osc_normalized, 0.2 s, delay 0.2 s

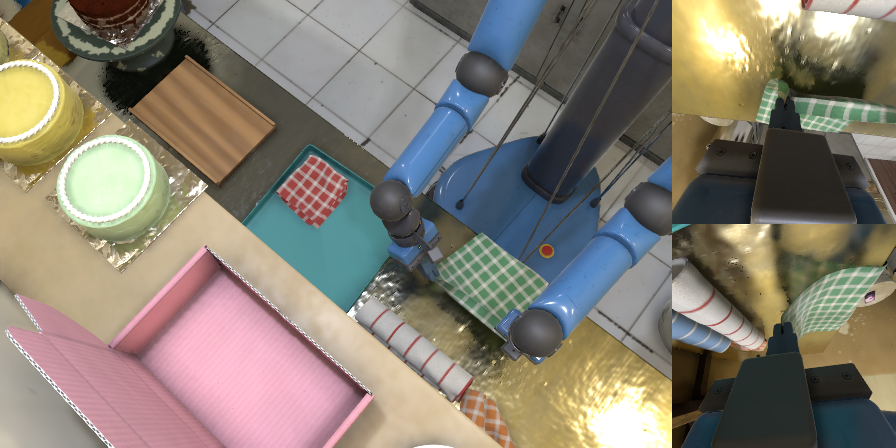R 563 -27 928, 2 55 -84, -100 -1 -3, 2. L 552 184 933, -15 1 -99, -2 -100 -1, 2. Base. Camera 864 76 2078, -20 -26 -94, -68 73 -5

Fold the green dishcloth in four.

[0.012, 0.004, -0.003, 0.003, -0.004, 0.012, 0.99, -0.001, 0.003, 0.000, 0.004, -0.004, 0.007, 0.97, 0.000, 0.000, 0.000]
